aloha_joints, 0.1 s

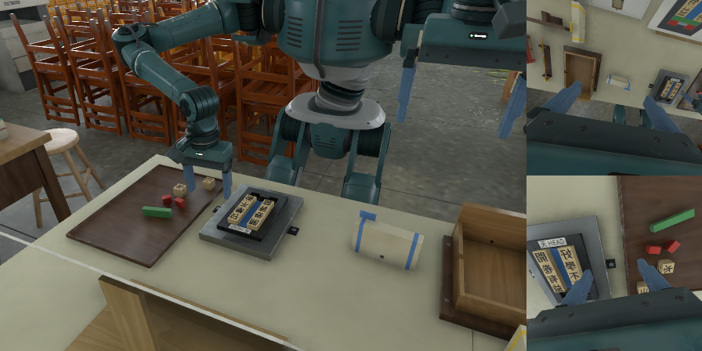R joints 76 42 -96 107 -104 80 -118, 417 -158 71, 0 -1 -100, 10 -99 1, 80. L joints 121 49 -106 89 109 -98 39, 482 282 346, 0 0 -100, 0 -100 0, 110. Torso joints 384. Base. Camera 967 240 538, -76 -36 -54, -42 91 -2
[2.104, 0.863, -1.843, 1.561, 1.911, -1.715, 0.676, 1.00, 1.333, 0.726, -1.667, 1.874, -1.821, 1.394, -2.064, 0.73, 0.384, 0.000, 0.000, 0.000]

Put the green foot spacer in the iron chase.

[2.104, 0.863, -1.843, 1.560, 1.910, -1.715, 0.675, 1.00, 1.344, 0.819, -1.662, 1.801, -1.788, 1.368, -2.309, 0.73, 0.384, 0.000, 0.000, 0.000]
